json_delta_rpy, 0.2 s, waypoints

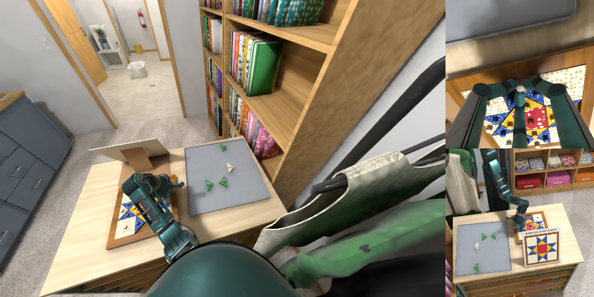R 445 261 880, 0 0 -100, -87 49 0, 13, tips 0 -14 152, 14 8 152, -13 7 152. Base. Camera 110 -2 1571, 69 -1 -72, -2 -100 0

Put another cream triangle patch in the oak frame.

{"arm": {"position": {"x": 1.5, "y": -2.0, "z": 10.8}, "rotation": {"roll": 0.0, "pitch": 0.0, "yaw": -0.2}, "grip": 0.12, "thumb": {"thumb_x": 0.0, "thumb_y": -2.4, "thumb_z": 0.0}, "index": {"index_x": 2.5, "index_y": 1.5, "index_z": 0.0}, "middle": {"middle_x": -2.5, "middle_y": 1.0, "middle_z": 0.0}}, "base": {"forward": 0.1, "left": 0.0, "turn_left": 0.0}}
